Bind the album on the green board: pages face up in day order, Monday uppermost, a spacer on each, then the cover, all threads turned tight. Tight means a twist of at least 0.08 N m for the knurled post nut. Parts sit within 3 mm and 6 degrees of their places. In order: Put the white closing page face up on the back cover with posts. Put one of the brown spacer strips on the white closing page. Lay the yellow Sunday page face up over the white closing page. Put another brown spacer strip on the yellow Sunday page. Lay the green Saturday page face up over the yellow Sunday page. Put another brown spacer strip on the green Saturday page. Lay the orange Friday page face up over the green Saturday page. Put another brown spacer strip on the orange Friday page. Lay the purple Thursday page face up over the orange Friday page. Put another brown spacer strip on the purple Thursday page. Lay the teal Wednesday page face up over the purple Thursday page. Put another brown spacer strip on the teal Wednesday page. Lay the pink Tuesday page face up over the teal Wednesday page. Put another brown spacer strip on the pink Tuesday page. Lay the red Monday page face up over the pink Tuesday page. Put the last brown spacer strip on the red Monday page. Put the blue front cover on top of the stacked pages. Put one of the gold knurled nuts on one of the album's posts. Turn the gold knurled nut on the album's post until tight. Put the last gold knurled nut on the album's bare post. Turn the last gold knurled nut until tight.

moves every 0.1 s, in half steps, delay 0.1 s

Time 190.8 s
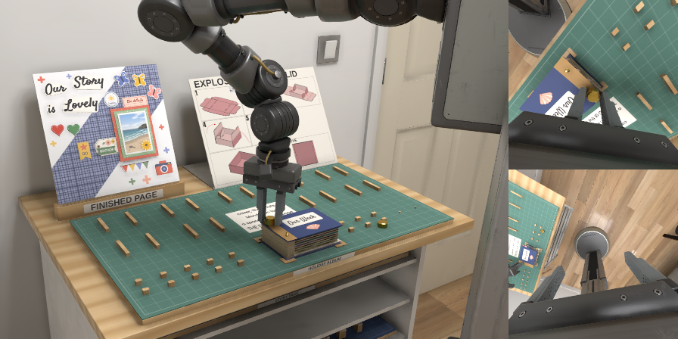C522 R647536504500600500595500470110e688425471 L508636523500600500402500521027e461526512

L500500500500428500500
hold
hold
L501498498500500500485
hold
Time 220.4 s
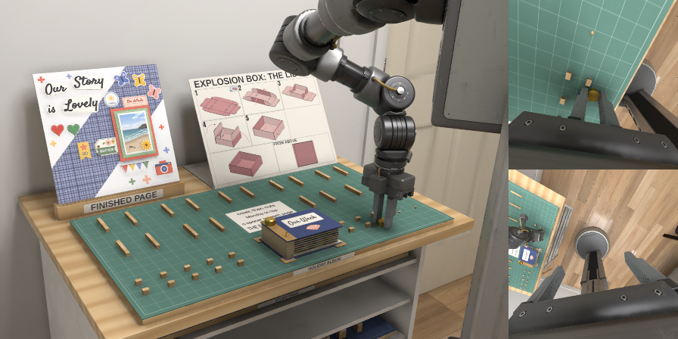C522 R647536504500600500595500470110e688425472 L574645546500600500562500422021e520549557

L485430489500478500500
L467428479500470500500e468450509
L448444465499468502500e458446506
L427466453499464502500e438462490
L414484445500460500500e423480470
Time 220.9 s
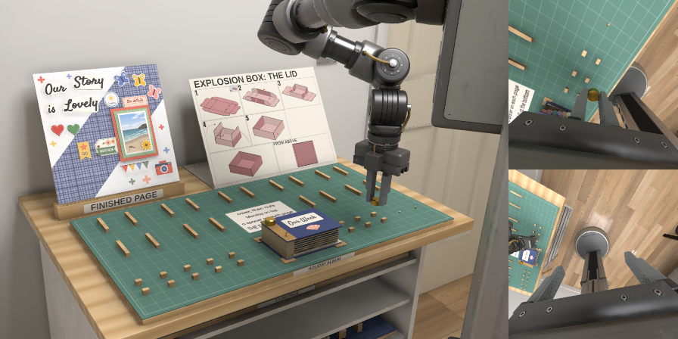C522 R647536504500600500595500470110e688425471 L564630540500600500580500440021e510538558

L409498441498460499500e412496454
L407500440498460499500
L407500440499460502500
L409500441500460500500
L407500440500460500500
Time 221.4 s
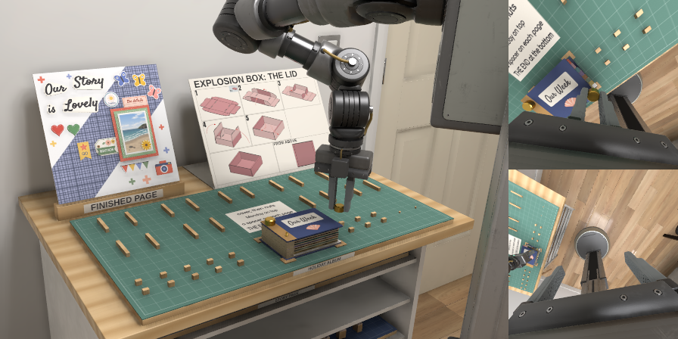C522 R647536504500600500595500470110e688426471 L540630525500600500596500472021e487536543

L409500441500460500500
L411500442500462500500
L420500448500466500500
L437502460500472500500
L458506473500480500500
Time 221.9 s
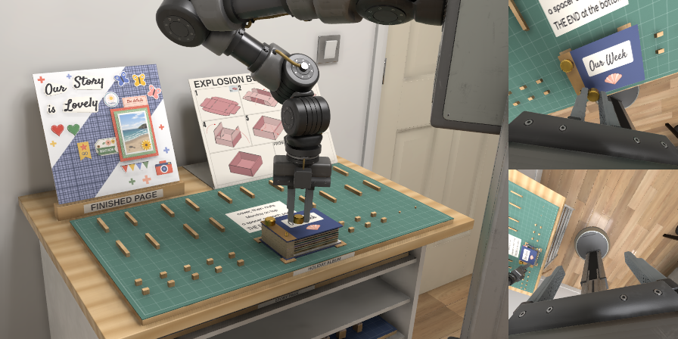C522 R647536504500600500595500470110e688426471 L519630512500600500600500503021e465528519

L479508485
L491510495500488500500
L499508502500452500500
L500504500500412500500
L502500501500388500500
